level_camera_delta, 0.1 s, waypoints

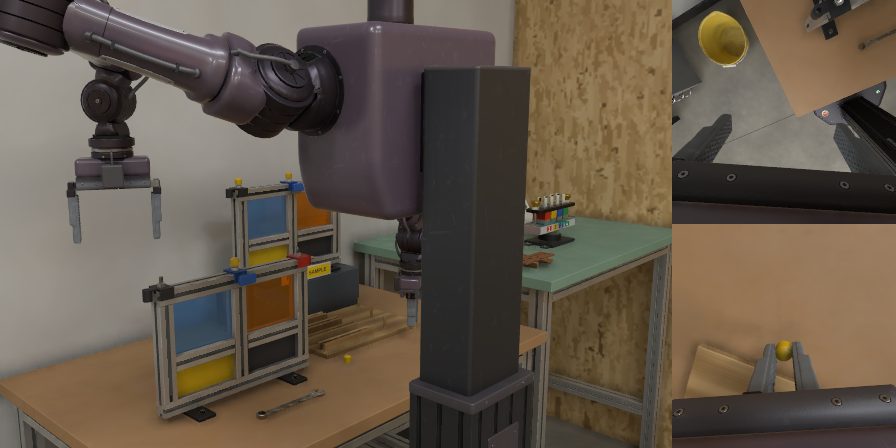R 187 572 1725, 0 100 0, -26 0 -96, 16. L -350 228 1133, 0 100 -1, 97 0 26, 110. Base. Camera 1344, 0 19 98, 100 1 0

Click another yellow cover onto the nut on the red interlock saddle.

R455442471500500500484 L500500499500500500500 B500500500
